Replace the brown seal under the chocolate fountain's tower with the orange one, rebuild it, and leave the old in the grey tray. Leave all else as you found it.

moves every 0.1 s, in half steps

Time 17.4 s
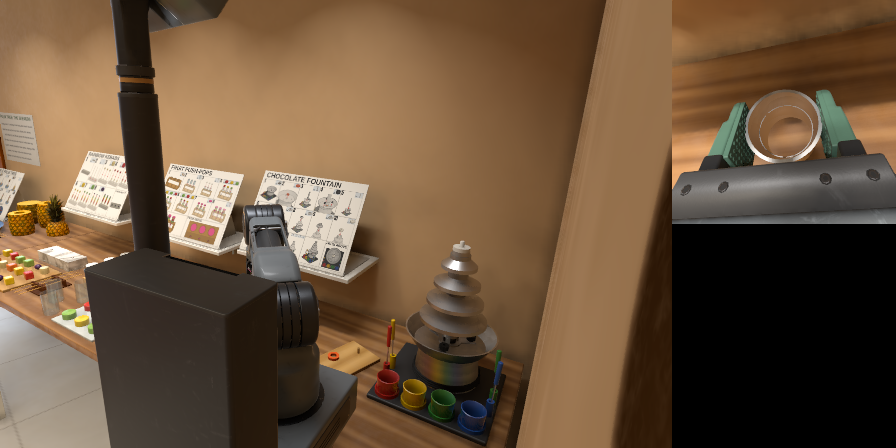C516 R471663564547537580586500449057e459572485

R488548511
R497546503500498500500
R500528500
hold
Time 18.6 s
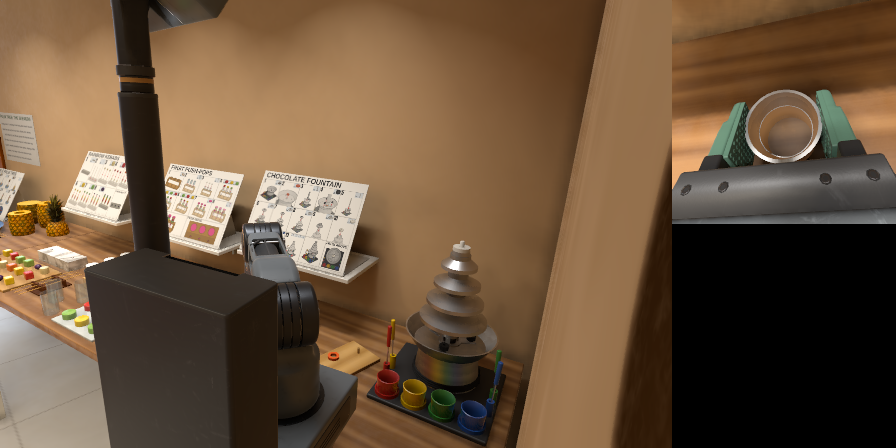C516 R469675566546537581587500450057e458582487

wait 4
R500500500500500500521
hold
hold
hold
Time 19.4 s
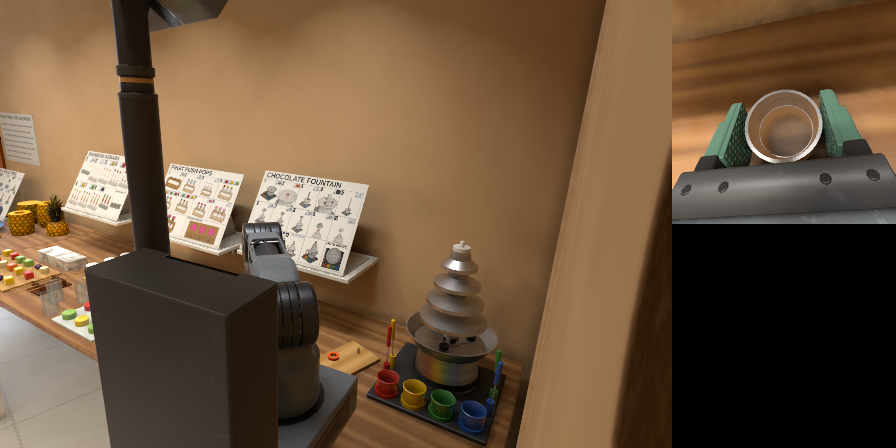C516 R469675566546537581587500450067e458582487

hold
hold
hold
hold
R497478497
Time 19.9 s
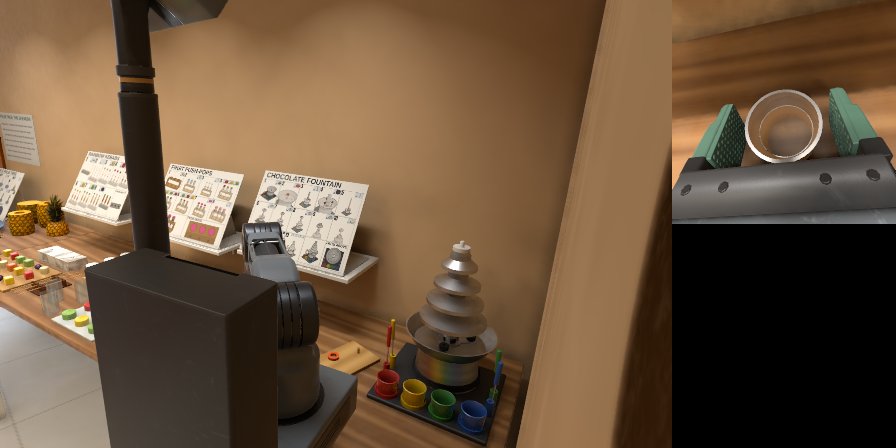C516 R469674566546537581587500450078e458582487

R496454492500502500494
R500438487496506499500
R509438480493514495500
R527446465486530491500
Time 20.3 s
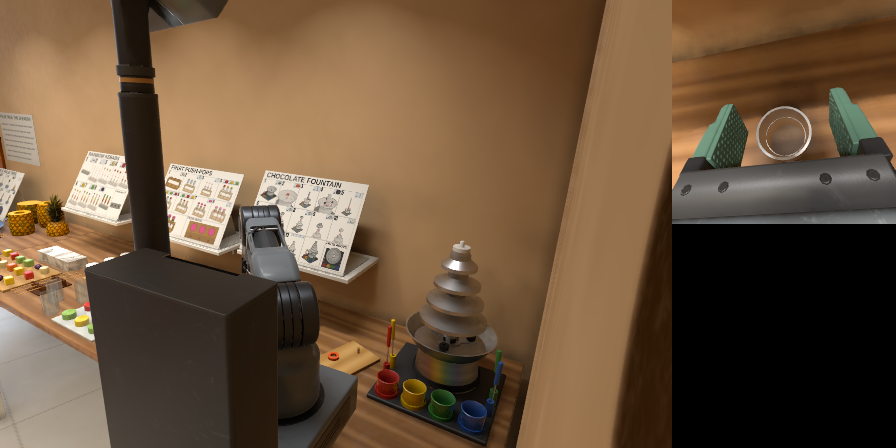C516 R469662563553539576583496444078e457571484

R543456449479544486500
R556460437473552486500
R561460428471554486500
R563456422469556487500
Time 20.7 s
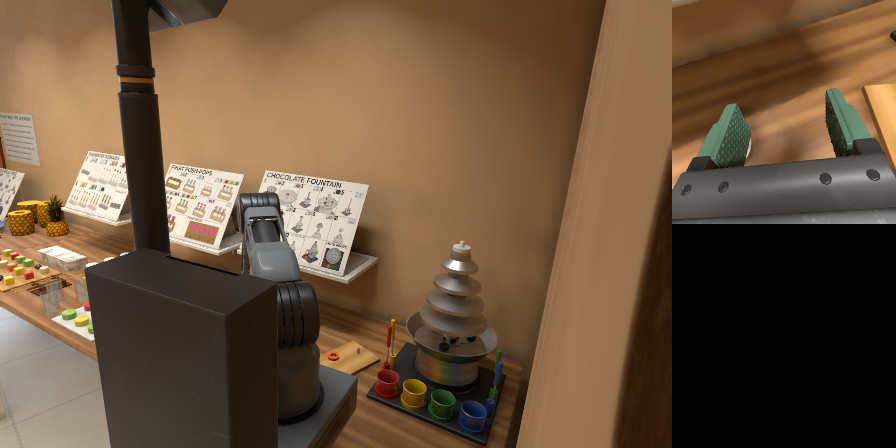C516 R481653549579543543557476421072e457563482

R562452420467556486500
R560444419467556486500
R556436418469556487500
R552424416470554488500
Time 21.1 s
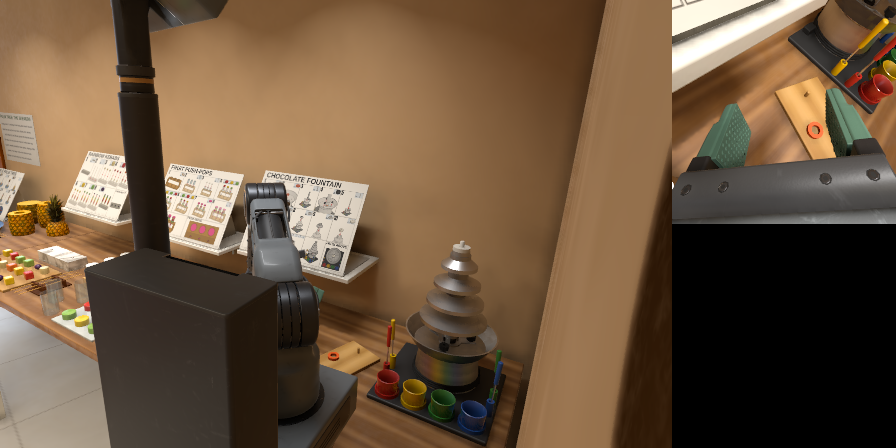C516 R493640532592540499520453414072e461556480

R550412418471554486500
R548400428479550486500
R551394439488546485500
R557390452500538483500
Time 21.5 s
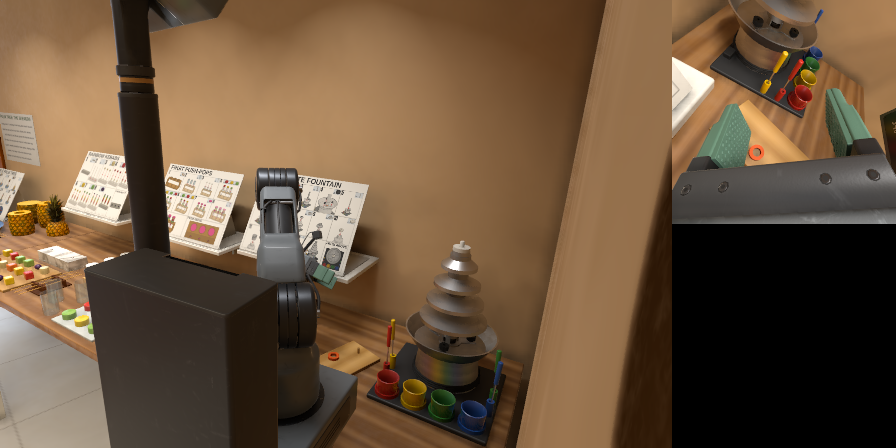C516 R504619518589529464486443419072e469547476

R562390467507530481500
R572396489513518481500
R585408506519508483500
R601424520524496487500
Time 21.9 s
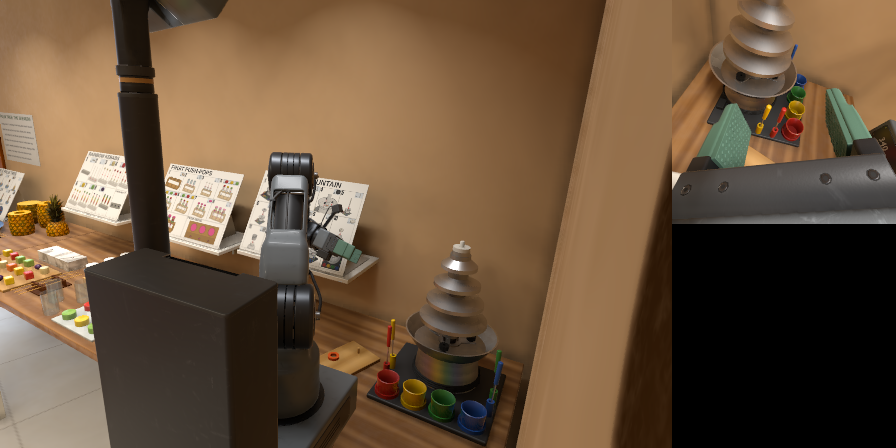C516 R520598516587524458471455415072e477537470

R610440525528486493500
R616450508529480495500
R617458486528476497500
R614466459528476499500
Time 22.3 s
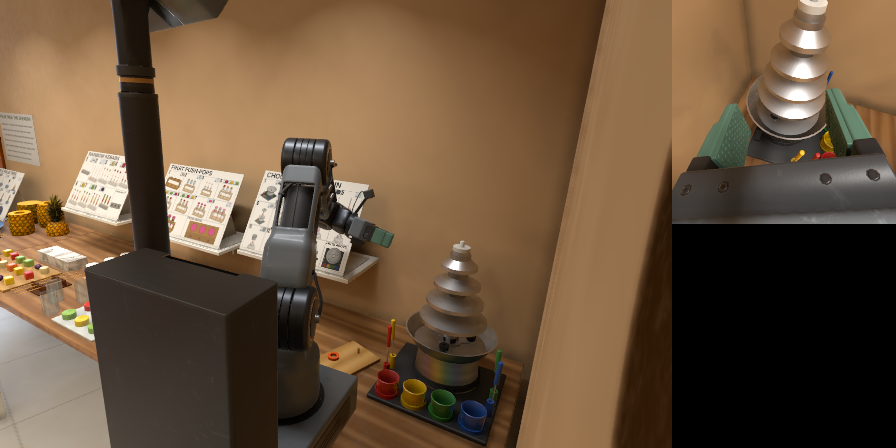C516 R544588516593528476483474405072e486529460

R607472442525476500500
R601478429523478500500
R596484425523480502500
R591490432522480503500
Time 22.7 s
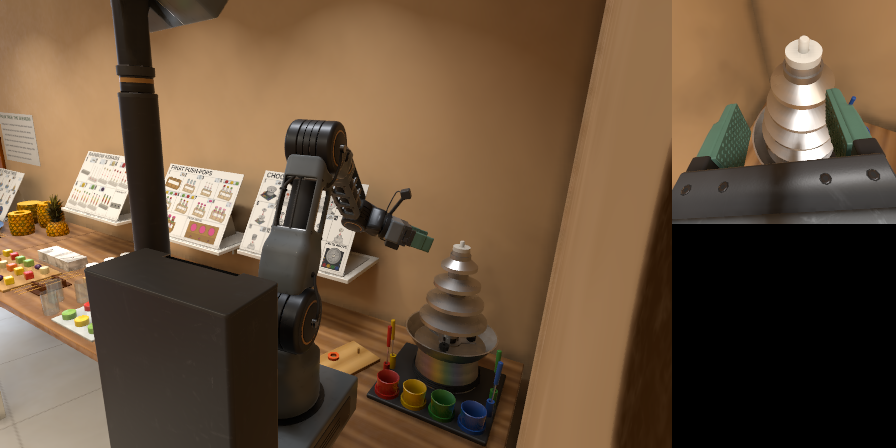C516 R566584502595532496498491400072e492519443

R583496444521480505500
R567506466513486505500
R551512488506494502500
R527510501502498501500
